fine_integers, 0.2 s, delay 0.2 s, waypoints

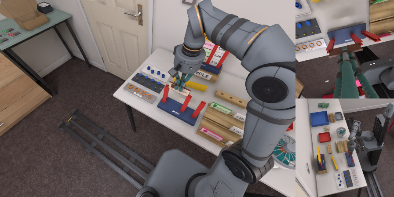R 385 275 210, 1 -1 -100, 51 -86 1, 12. Base. Camera -1 207 670, 46 29 -84, 54 -84 0
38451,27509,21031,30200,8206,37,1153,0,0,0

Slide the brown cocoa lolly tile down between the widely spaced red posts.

38475,27497,14935,30292,8156,-18,937,7,-74,-1
